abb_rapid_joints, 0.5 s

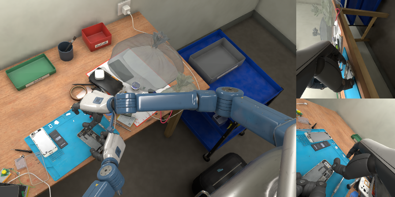R joints 47 18 -68 92 23 -58 40, 759 108 59, 12 8 -99, 86 50 14, 10, tips 64 68 156, 23 128 170, 7 70 142, -14 55 114, -30 53 93. L joints 30 48 -72 118 -7 -42 1, 639 126 19, 73 19 -66, -26 96 -1, 39, tips 19 -24 176, 21 -106 178, 9 -62 94, -14 -59 85, -30 -58 76. Torso joints 418. Camera 178 408 1323, 35 -40 -85, -59 -79 13
T_ROB_R: MoveAbsJ [47.3,18.0,-68.1,91.7,22.8,-58.4,40.1], vmax, fine, tool0;
T_ROB_R: g_MoveTo 9.7;
T_ROB_R: Set_thumb [63.9,68.0,156.1];
T_ROB_R: Set_index [22.9,128.4,170.4];
T_ROB_R: Set_middle [7.1,69.6,142.0];
T_ROB_R: Set_ring [-14.3,55.1,113.6];
T_ROB_R: Set_little [-30.4,53.5,92.5];
T_ROB_L: MoveAbsJ [30.2,48.5,-72.1,118.3,-7.1,-41.7,1.3], vmax, fine, tool0;
T_ROB_L: g_MoveTo 38.7;
T_ROB_L: Set_thumb [19.5,-24.0,176.3];
T_ROB_L: Set_index [20.9,-105.6,178.0];
T_ROB_L: Set_middle [8.7,-62.4,94.0];
T_ROB_L: Set_ring [-14.3,-58.7,84.5];
T_ROB_L: Set_little [-30.4,-57.7,76.2];
Set_torso [418.3];

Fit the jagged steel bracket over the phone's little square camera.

T_ROB_R: g_MoveTo 32.5;
T_ROB_R: Set_thumb [82.0,145.1,106.7];
T_ROB_R: Set_index [34.1,188.4,152.2];
T_ROB_R: Set_middle [5.6,206.7,155.3];
T_ROB_R: Set_ring [-24.4,198.3,145.9];
T_ROB_R: Set_little [-57.9,166.4,129.5];
T_ROB_L: MoveAbsJ [30.2,48.4,-72.1,118.2,-7.0,-41.7,1.3], vmax, fine, tool0;
T_ROB_L: g_MoveTo 23.5;
T_ROB_L: Set_thumb [21.4,-30.0,175.8];
T_ROB_L: Set_index [22.0,-99.2,177.4];
T_ROB_L: Set_middle [8.7,-62.4,93.8];
T_ROB_L: Set_ring [-14.7,-59.1,84.4];
T_ROB_L: Set_little [-29.7,-57.6,75.9];
